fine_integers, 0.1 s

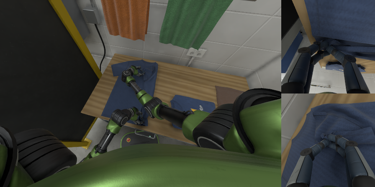R 712 -111 832, 29 -72 -63, -95 -12 -31, 0, tips 0 -4 145, 12 8 146, -12 9 146. L 248 -40 827, -26 -47 -85, 92 -37 -8, 0, tips 0 3 144, 12 -9 146, -12 1 143. Base. Head -8 62. Camera 97 -8 1550, 46 -7 -88, -14 -99 0
71158,-11112,83176,18083,-18393,11306,0,0,-439,14514,1151,809,14650,-1152,862,14618,24783,-4034,82686,23063,15946,-7244,0,0,348,14429,1151,-877,14624,-1151,69,14278,0,0,0,-1385,10806

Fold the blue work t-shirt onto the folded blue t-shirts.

71134,-11235,83732,18058,-18462,11262,0,0,2699,12309,1152,-1769,13228,-1151,-1659,13229,24818,-4051,82951,23090,15956,-7164,0,0,-2540,12346,1152,1720,13188,-1151,1586,13376,0,-4,-1,-1401,10802
